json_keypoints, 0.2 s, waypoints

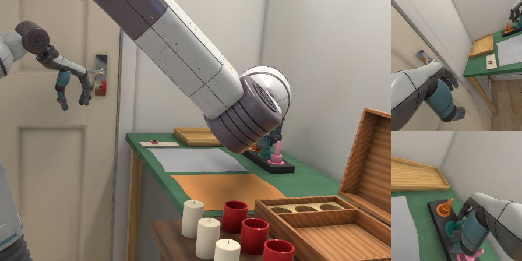R 787 -200 846, 3 -1 -100, 99 14 3, 18, tips 25 31 133, 26 84 135, 8 54 83. L 428 327 930, 14 2 -99, -99 -8 -14, 58, tips 22 -19 153, 30 -97 155, 6 -97 155. Base. Camera -432 -942 1198, 74 64 -22, 66 -74 8
{"right": {"points": [783.1, -199.1, 965.6, 768.3, -202.4, 845.0, 805.7, -197.0, 846.2], "thumb": [24.9, 30.7, 133.3], "index": [25.5, 83.6, 135.2], "middle": [8.5, 54.3, 83.2]}, "left": {"points": [411.2, 325.1, 1048.5, 389.8, 323.7, 924.2, 466.5, 330.2, 935.3], "thumb": [21.7, -19.1, 152.7], "index": [29.8, -97.3, 154.6], "middle": [5.9, -97.4, 154.7]}, "base": [0.0, 0.0, 0.000]}

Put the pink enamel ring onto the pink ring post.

{"right": {"points": [783.1, -199.1, 972.0, 769.2, -202.2, 851.5, 804.8, -197.2, 852.7], "thumb": [23.9, 32.7, 133.4], "index": [25.5, 84.6, 135.1], "middle": [8.5, 54.5, 90.7]}, "left": {"points": [411.2, 325.0, 1048.3, 389.7, 323.7, 924.0, 466.6, 330.1, 935.1], "thumb": [21.8, -18.9, 152.7], "index": [29.6, -97.1, 154.2], "middle": [5.9, -96.9, 154.3]}}
